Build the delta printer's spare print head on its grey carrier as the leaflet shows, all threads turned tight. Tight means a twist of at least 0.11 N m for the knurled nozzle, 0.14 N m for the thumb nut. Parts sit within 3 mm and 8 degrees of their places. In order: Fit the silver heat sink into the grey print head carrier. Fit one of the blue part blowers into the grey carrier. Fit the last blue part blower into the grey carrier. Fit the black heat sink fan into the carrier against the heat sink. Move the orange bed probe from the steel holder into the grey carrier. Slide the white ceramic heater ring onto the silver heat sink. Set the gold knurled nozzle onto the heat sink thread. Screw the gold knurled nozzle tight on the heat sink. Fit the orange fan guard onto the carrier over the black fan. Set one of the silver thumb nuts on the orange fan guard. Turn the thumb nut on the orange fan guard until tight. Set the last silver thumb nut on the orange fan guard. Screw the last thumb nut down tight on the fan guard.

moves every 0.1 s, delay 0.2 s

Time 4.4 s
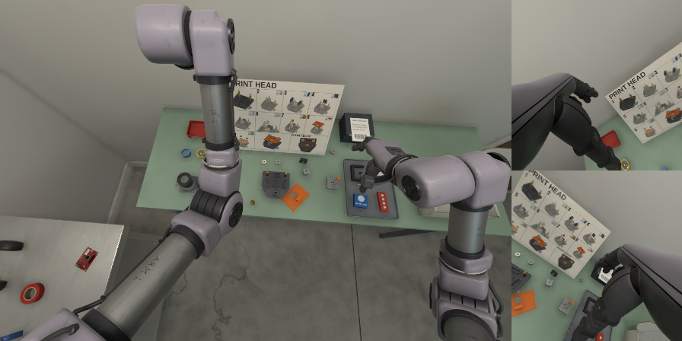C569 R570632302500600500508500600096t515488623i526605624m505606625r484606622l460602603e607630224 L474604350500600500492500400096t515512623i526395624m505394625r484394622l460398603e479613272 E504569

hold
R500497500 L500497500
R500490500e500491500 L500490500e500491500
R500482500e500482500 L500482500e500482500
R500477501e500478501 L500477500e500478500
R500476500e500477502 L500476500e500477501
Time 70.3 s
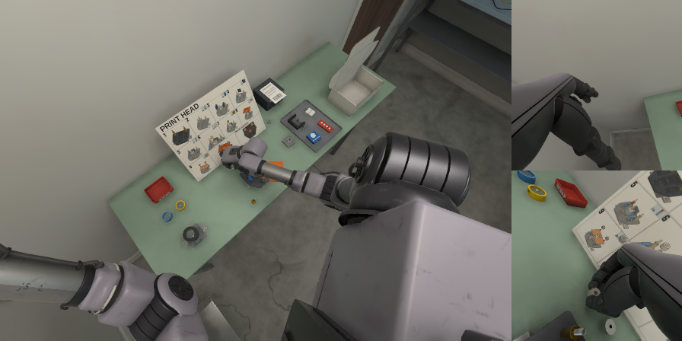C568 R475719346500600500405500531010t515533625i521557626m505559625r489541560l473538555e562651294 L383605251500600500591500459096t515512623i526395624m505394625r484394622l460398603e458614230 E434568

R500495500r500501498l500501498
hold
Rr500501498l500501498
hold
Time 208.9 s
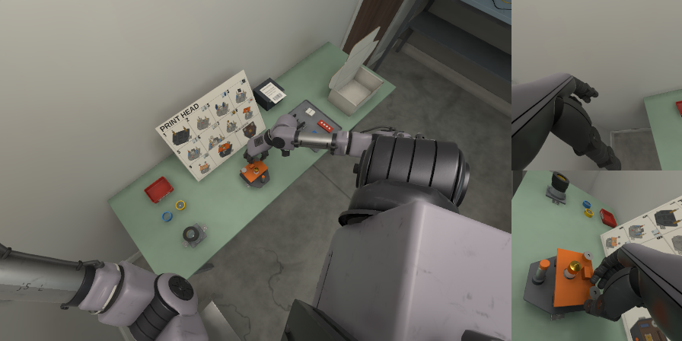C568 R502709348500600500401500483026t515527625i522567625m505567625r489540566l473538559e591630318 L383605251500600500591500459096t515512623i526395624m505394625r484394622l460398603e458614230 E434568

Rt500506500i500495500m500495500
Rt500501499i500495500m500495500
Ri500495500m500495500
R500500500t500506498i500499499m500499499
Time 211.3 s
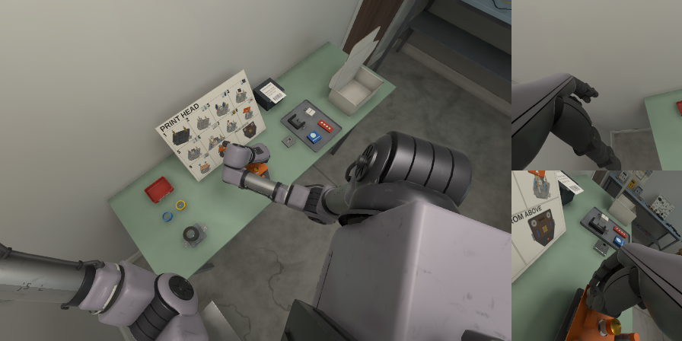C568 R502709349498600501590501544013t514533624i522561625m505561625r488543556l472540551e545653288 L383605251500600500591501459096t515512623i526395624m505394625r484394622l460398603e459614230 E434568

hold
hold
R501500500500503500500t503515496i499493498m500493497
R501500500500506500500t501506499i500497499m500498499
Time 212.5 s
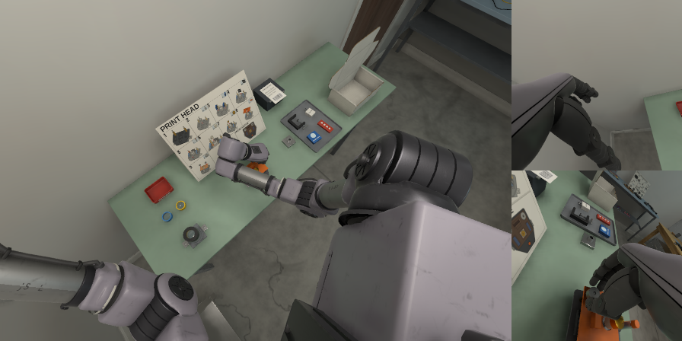C568 R502708349500600499584501554022t514528625i522566626m505565626r488543556l472540551e546653287 L384605251500600500591500459096t515512623i526395624m505394625r484394622l460398603e458614230 E434568

R500498499501450501500r500498507l500498505
R501500498500449500500m500499500l500500504
R500501499500449500500t499498500r500500503
R500500500500450501500t499500500r500500502
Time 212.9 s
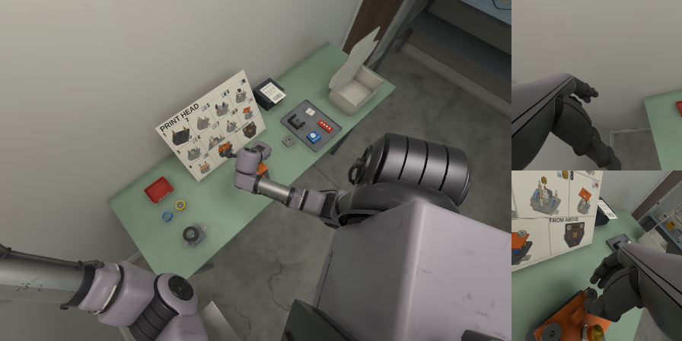C568 R502707349501600499523501597027t515526624i522568626m505568626r489540564l473537558e565652280 L383605251500600500591500459096t515512623i526395624m505394625r484394622l460398603e458614230 E434568

R501500500500448501500l500500501
R501499500500449501500
R500499500499450501500
R500500500499450501500
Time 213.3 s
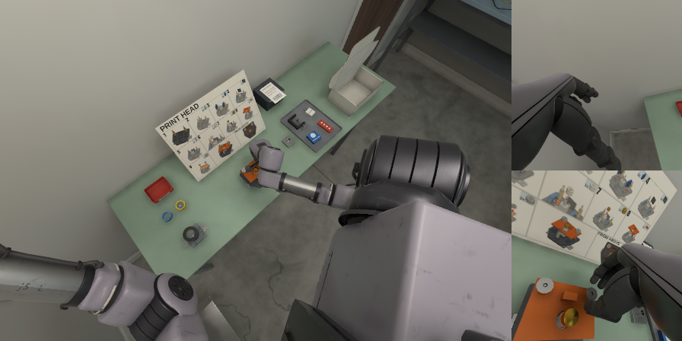C568 R502707349501600500449501586027t515526624i522568626m505568625r489540566l473538559e584646287 L384605251500600500591500459096t515512623i526395624m505394625r484394622l460398603e458614230 E434568

R501502500499450501500
R501503500499449501500
R500504501499451501500
R500504500499454501500
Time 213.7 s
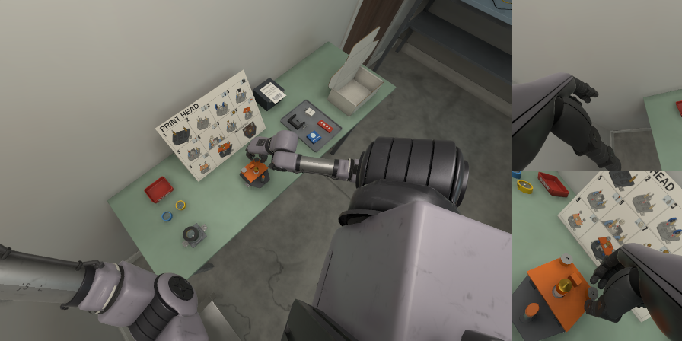C568 R503708348501600501404501528027t515526624i522568626m505568625r489540566l473538560e594635306 L384605251500600500591500459096t515512623i526395624m505394625r484394622l460398603e458614230 E434568

R499502500499471501500
R499500500499488501500
hold
R500499501499500500500
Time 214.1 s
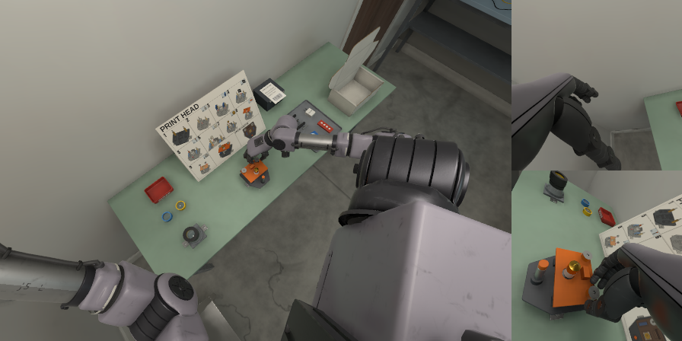C568 R502709348500600501401500483027t515526624i522568626m505568625r489540566l473538560e592630318 L383605251500600500591500459096t515512623i526395624m505394625r484394622l460398603e458614230 E434568

hold
R500500500t500501500i500498500m500499500
Rt500505500i499494500m500495500
hold
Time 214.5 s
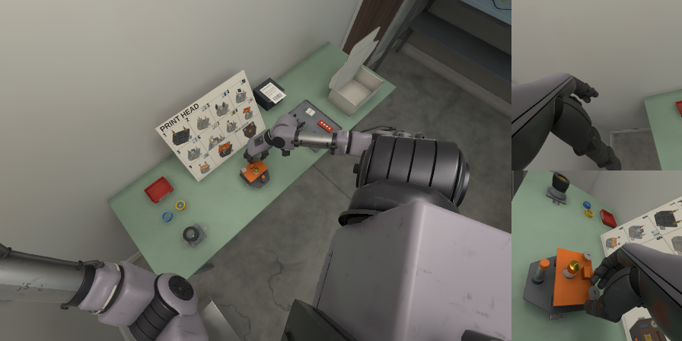C568 R502709348500600500401500483027t515526624i522568626m505568625r489540566l473538560e591630319 L383605251500600500591500459096t515512623i526395624m505394625r484394622l460398603e458614230 E434568

Rt500504500i499494500m500495500
Rt500499500i499494500m500495500
Ri500499500m500495500
Rm500495500
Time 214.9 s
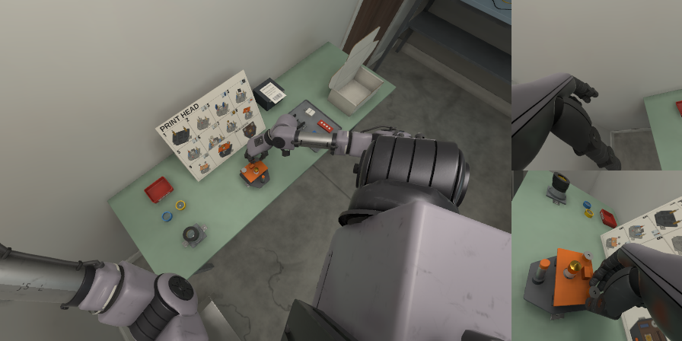C568 R502709348500600500401500483017t514529625i522561626m505561625r489540566l473538560e591630319 L383605251500600500591500459096t515512623i526395624m505394625r484394622l460398603e458614230 E434568

Rt501503500i500496499m500499500
Rt501509498i499492498m500497498r500500499l500500499
Rt501511497m500496497r500500497l500500497
R501500500500502500500t501511497i499491497m500495497
R501500500500519499500t501511497m500495498r500500497
R500501500500538499500r500500497l500500498
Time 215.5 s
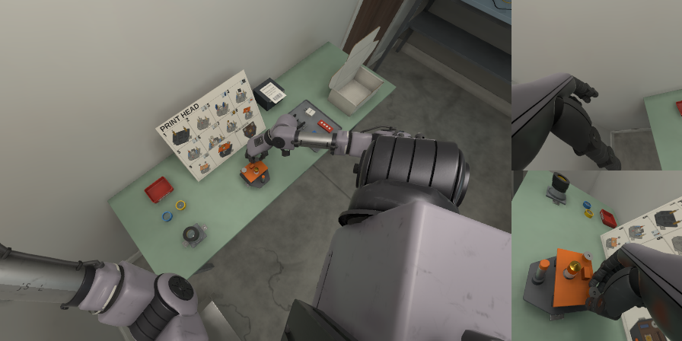C568 R502709348500600500401500484014t514530624i522560626m505559625r489540564l473538557e592630318 L383605251500600500591500459096t515512623i526395624m505394625r484394622l460398603e458614230 E434568

R500501500500548500500t502512497i499490497m500495498l500500498
R500500500500550500500t503514496m500494498r500500497l500500498
R500500500501551500500t503516495i499489496m500493497l500500498
R500501500501554500500r500501497l500501498
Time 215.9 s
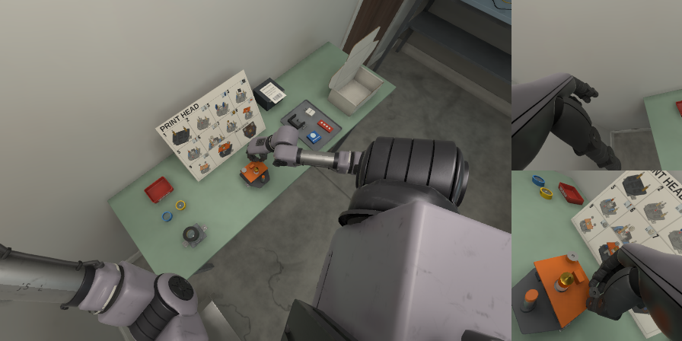C568 R502709349501600499412501547014t514530624i522560626m505559625r489540560l473538555e592638301 L383605251500600500591500459096t515512623i526395624m505394625r484394622l460398603e458614230 E434568

R500501500501557499500t503516495l500501498
R500500500501558499500r500501498l500501498
R500500500501556499500
R500501500500556499500
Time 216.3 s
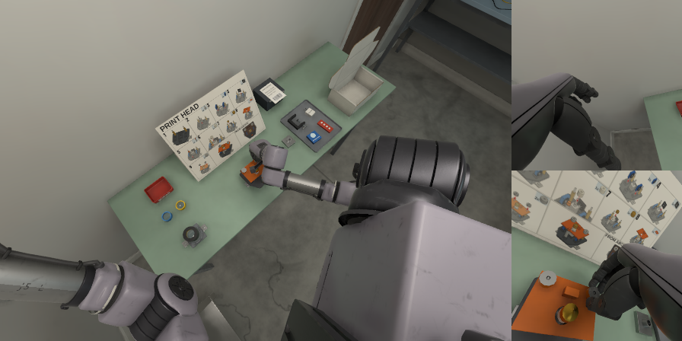C568 R502709349500600499476501597013t514531624i522560626m505558625r488541557l473539552e578649283 L383605251500600500591500459096t515512623i526395624m505394625r484394622l460398603e458614230 E434568

R499500500500556499500r500501499l500501499
R499500500500557499500
R499500500500557499500
R499500500500557499500
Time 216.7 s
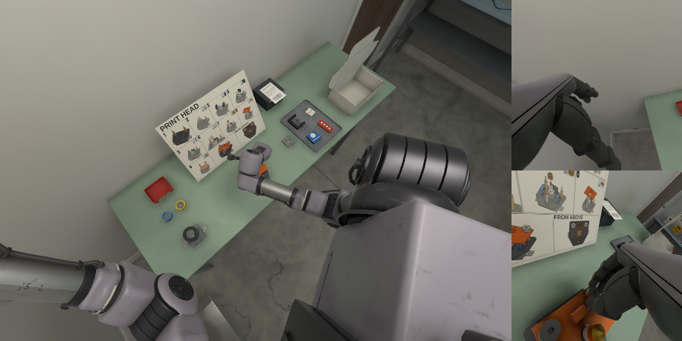C568 R503709349499600500555501583013t514530624i522560626m505558625r488542556l472540551e556653282 L384605251500600500591500459096t515512623i526395624m505394625r484394622l460398603e458614230 E434568

R499500500499547499500
R499499500499525499500
hold
R499500500
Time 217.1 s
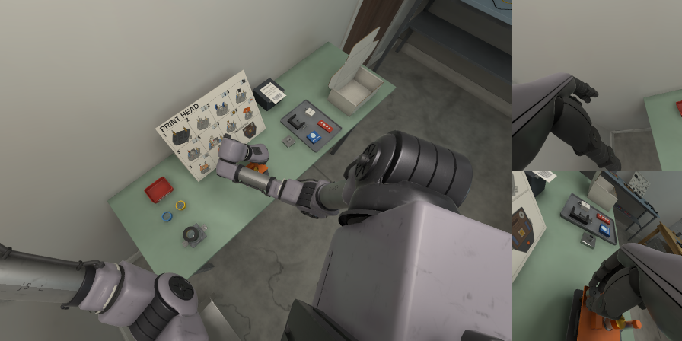C568 R503709349500600501594500534013t514531624i522560626m505559625r488542556l472540551e542652290 L384605251500600500591500459096t515512623i526395624m505394625r484394622l460398603e458614230 E434568

Rt503511497i499491497m500497499r500501500
R499500500500501500500t502506499i500495499m500498500
R499500500500504500500t500501500i500499500m500499500r500499500
R499500500499505500500t500499500i500501500m500500499r500499500
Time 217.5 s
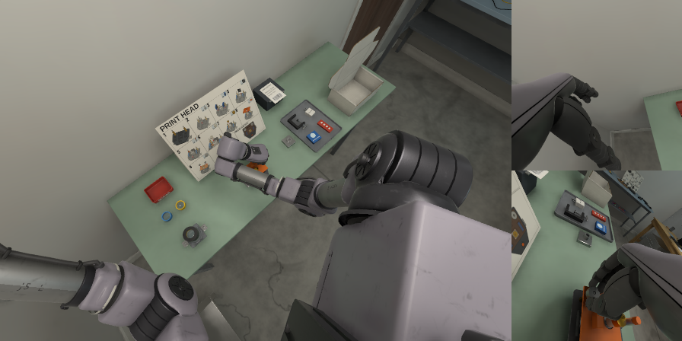C568 R503709349500600500594500533014t514530624i522560626m505559625r488543556l472540551e542652290 L384605251500600500591500459096t515512623i526395624m505394625r484394622l460398603e458614230 E434568

R499500500499504500500m500500499
R499500500500503500500i500501499m500501499
R500499500t500499500
R500498500500491500500t500496500i500504500m500504500
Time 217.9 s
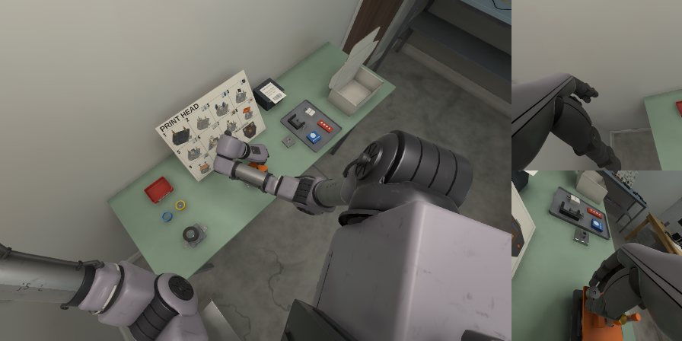C568 R502709349500600500596500527018t514529624i522562626m505561625r488542556l472540551e541652291 L383605251500600500591500459096t515512623i526395624m505394625r484394622l460398603e458614230 E434568

R500497500500470500500t501495500i501508500m500507500r500499504l500499504
R500496499500455501500i501506500m500508500r500498506
R501496499500450500500t501499500i500502500m500504500r500499508l500499505
R500497500500449500500t500501500m500500501l500499504
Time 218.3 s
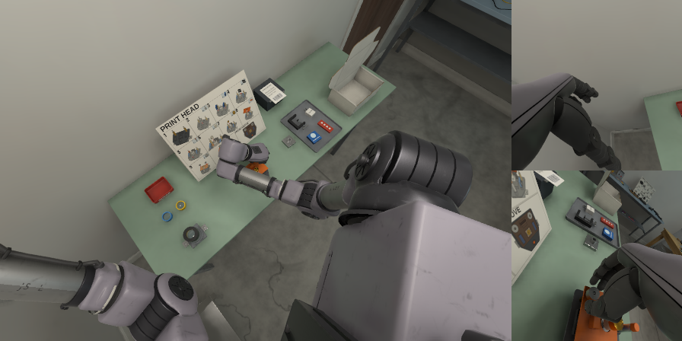C568 R502708349499600499579501561028t515525624i522569626m505568625r489541559l473539554e548653285 L383605251500600500591500459096t515512623i526395624m505394625r484394622l460398603e458614230 E434568

R501499498500450500500t497501500i500499500r500500504l500499504
R503500498501450500500m500499500
R501501499500449501500
R500500500500450501500l500500501
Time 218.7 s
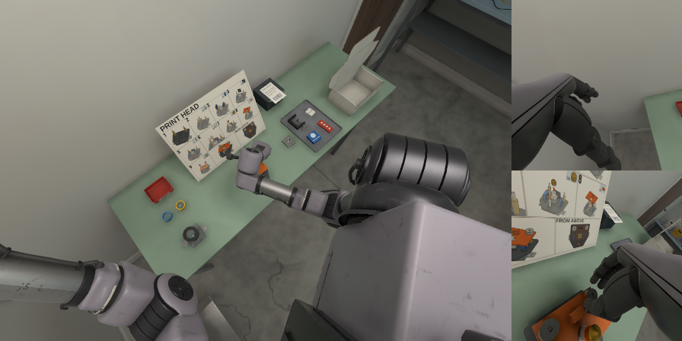C568 R502707349501600499515500599027t515526624i522568626m505568626r489540566l473538559e567652280 L384605251500600500591500459096t515512623i526395624m505394625r484394622l460398603e458614230 E434568

R500499500500450501500
R501500499500450501500
R501500500500449501500
R501500500499448501500
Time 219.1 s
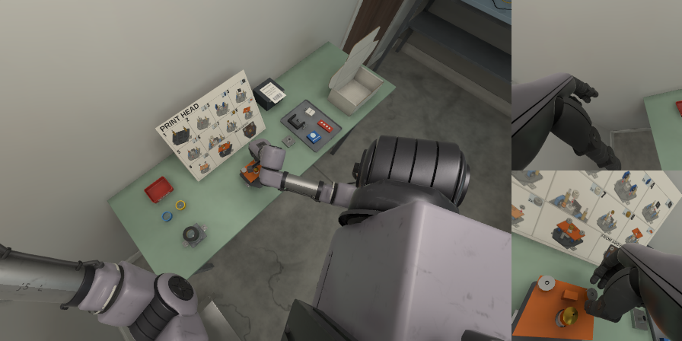C568 R502707349501600500444501583027t515526624i522568626m505568625r489540566l473538560e585645288 L383605251500600500591500459096t515512623i526395624m505394625r484394622l460398603e458614230 E434568

R501502500499449501500
R501504500499450501500
R501504501499451501500
R500502501499459501500
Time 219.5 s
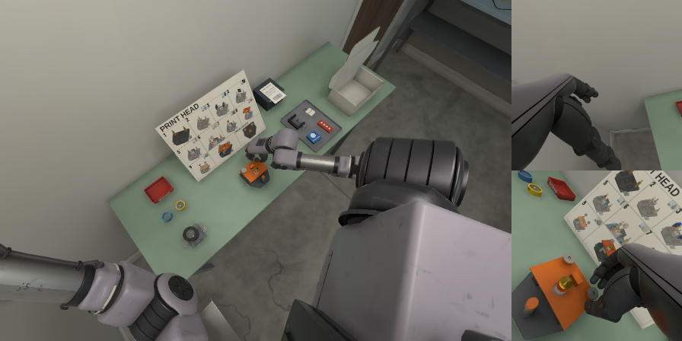C568 R503708348501600500402501521027t515526624i522568626m505568625r489540566l473538560e594634308 L384605251500600500591500459096t515512623i526395624m505394625r484394622l460398603e458614230 E434568

R500501501499477501500
hold
hold
hold
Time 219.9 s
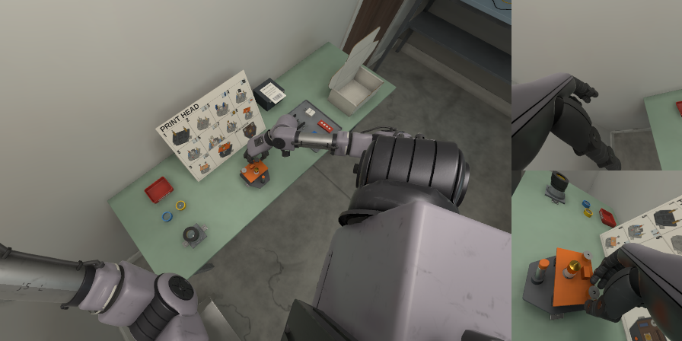C568 R503709348500600500401500483027t514526624i522568626m505568625r489540566l473538560e592630318 L384605251500600500591500459096t515512623i526395624m505394625r484394622l460398603e458614230 E434568

hold
Rt501501500i500498500m500499500
Rt501504500i500495500m500496500
Rt500505500i499494500m500495500
Ri499494500m500495500
Rt500504500i499494500m500495500
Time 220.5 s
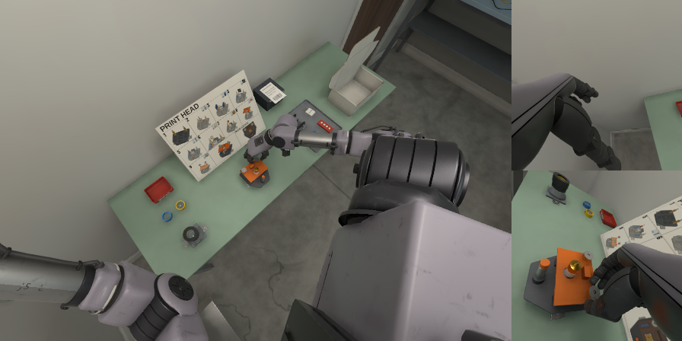C568 R503709349500600500401500483022t515528624i522565626m505565625r489540566l473538560e591630319 L383605251500600500591500459096t515512623i526395624m505394625r484394622l460398603e458614230 E434568

Rt500499500i500498500m500495500
Ri500499499m500495500
R500500500t501507498i500495498m500498499
Rt501514496i499492497m500497497r500500497l500500497
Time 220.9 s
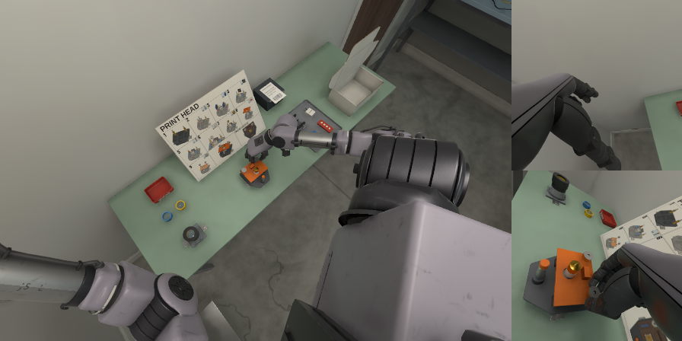C568 R502709348500600500401500483017t515528625i522561626m505560626r489540566l473538560e591630319 L383605251500600500591500459096t515512623i526395624m505394625r484394622l460398603e458614230 E434568

Rt501515496i499492498m500496497
R500500500500501500500t501513497r500500497
R500500500500517499500m500495498r500500497l500500498
R500500500500536499500i499492498l500500498
R500500500501547500500t501514496i499491497m500494498r500500497l500500498
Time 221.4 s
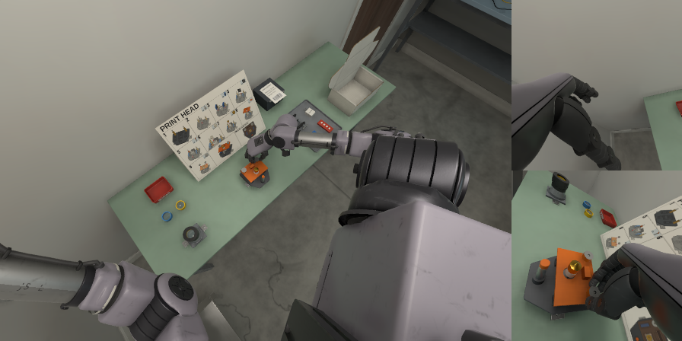C568 R503709349500600500401500486014t515531624i522560626m505560625r489540563l473538557e592631316 L383605251500600500591500459096t515512623i526395624m505394625r484394622l460398603e458614230 E434568

R499500500501549500500t502515495i499490497m500493497r500501497l500500498
R499501500501553500500t502517495m500492497l500501498
R500501501501555500500r500501497l500501498
R500500501501556499500r500501498l500501498
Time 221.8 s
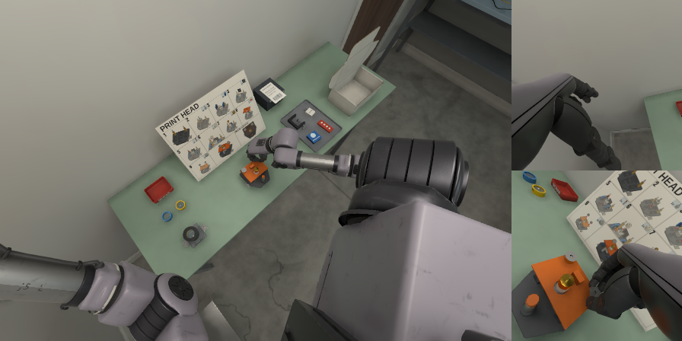C568 R502709348500600499415501553014t514532624i522560626m505561625r488541559l473538554e591641296 L383605251500600500591500459096t515512623i526395624m505394625r484394622l460398603e458614230 E434568

R500500501501557499500l500501498
R500501501501558499500
R500501501500556499500t503517495r500501499l500501499
R500500500500556499500
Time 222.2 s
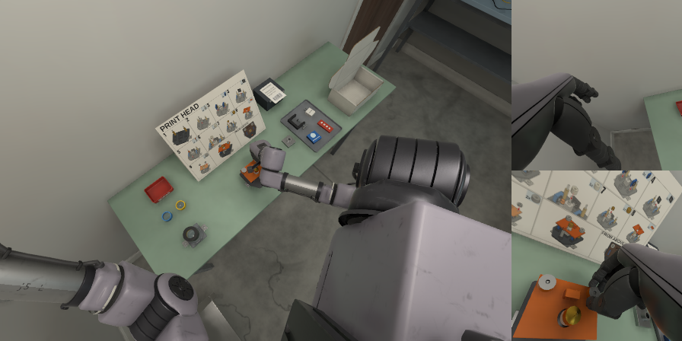C568 R502709349499600499483501599013t514532624i522559626m505561625r488542557l472539551e573651281 L383605251500600500591500459096t515512623i526395624m505394625r484394622l460398603e458614230 E434568

R501500500500556499500
R500501500499558499500
R500501500499556499500t505517494
R500500499499547498500
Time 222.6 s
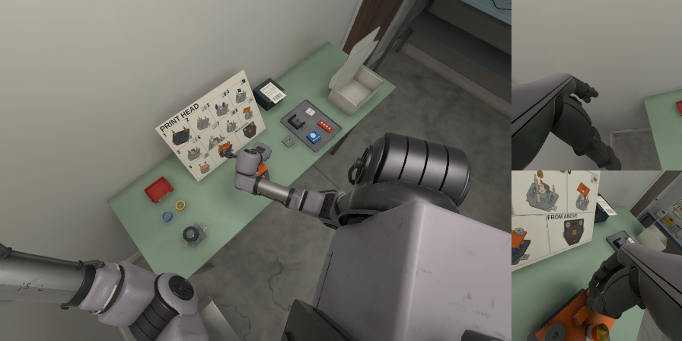C568 R502709349498600500563501578013t513532624i521559626m505561625r488543556l472540551e551653283 L383605251500600500591501459096t515512623i526395624m505394625r484394622l460398603e458614230 E434568

R501500499499527498500
R501500499
Rt507516495m500490496
hold
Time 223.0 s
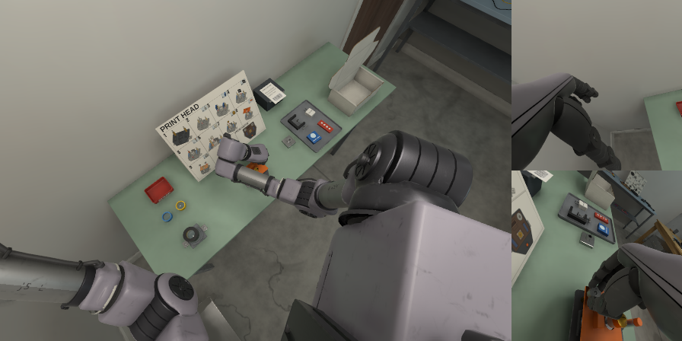C568 R502709349500600501594500534013t512532624i521559626m505561626r488543556l472540551e542652290 L383605251500600500591501459096t515512623i526395624m505394625r484394622l460398603e458614230 E434568

R501500498499502500500t504510497i500495498m500494497
R501500499499504500500t500502500i500499500m500499500
R500500499499505500500t499500500i500501500m500501500
R500500498499505500500t500500499m500501500
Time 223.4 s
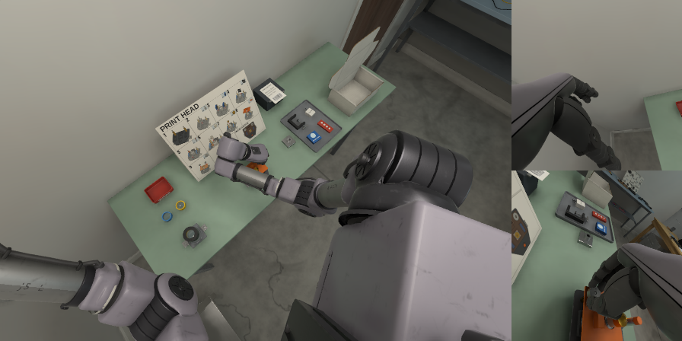C568 R502709349500600501595500533014t513532624i521559626m505561625r488543556l472540551e542652290 L383605251500600500591500459096t515512623i526395624m505394625r484394622l460398603e458614230 E434568

Rt500500499i500501500m500501500
R501500499t500499500i500501500m500501500
R500499499499493500500t500496500i500503499m500504499
R500497499499472500500t502493501i501508499m500505500r500498504l500499503
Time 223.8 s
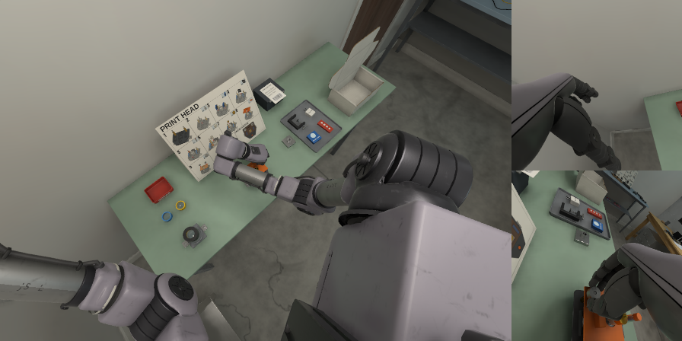C568 R502709349500600501596500528017t512530624i522562626m505563626r488543556l472540551e541652291 L383605251500600500591500459096t515512623i526395624m505394625r484394622l460398603e458614230 E434568

R500496499499455500500t502495501i501508499m500504500r500497506l500499504
R501496499500449500500t502499500i500504500r500498508l500499504
R500497499500446500500l500499505
R501500498500447500500r500500504
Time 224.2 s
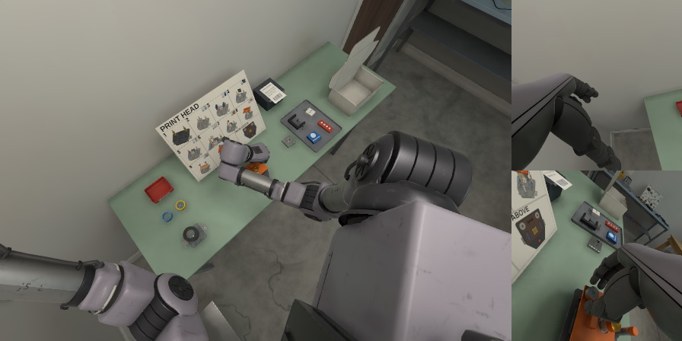C568 R502707349500600499574501568028t516525625i522569625m505568626r489540560l473539554e552653283 L383605251500600500591500459096t515512623i526395624m505394625r484394622l460398603e458614230 E434568

R502500499500447500500i500499500l500499503
R501500500500447501500l500499502
R500500500500447501500r500500501
R501502499500447501500
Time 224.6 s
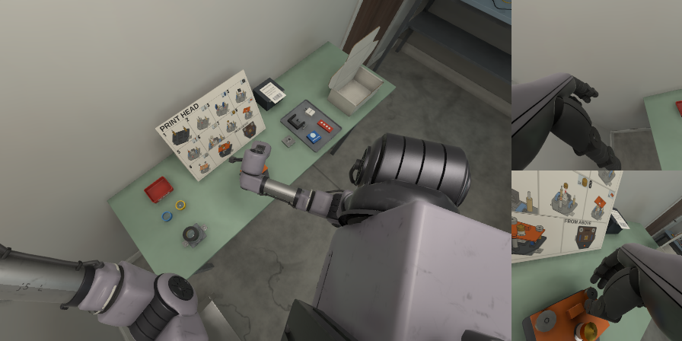C568 R502707349501600499504501600027t515526624i522568625m505568626r489540565l473538559e573651281 L383605251500600500591500459096t515512623i526395624m505394625r484394622l460398603e458614230 E434568

R500504499500447501500
R500505500499447501500
R500504501499456501500
R501501501500476501500
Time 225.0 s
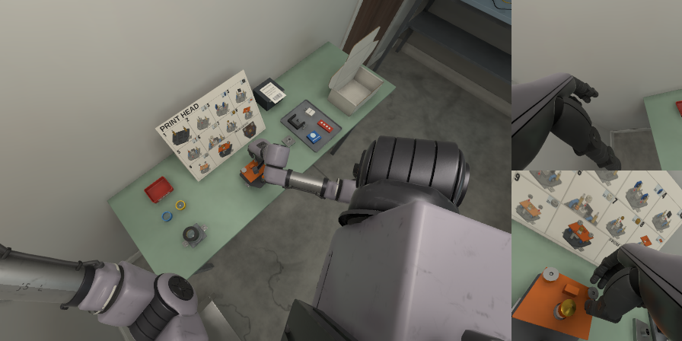C568 R502708348501600500431501572027t514526624i522568625m505568626r489540566l473537559e590642294 L384605251500600500591500459096t515512623i526395624m505394625r484394622l460398603e458614230 E434568

hold
R500500499499499501500
R499500501
hold
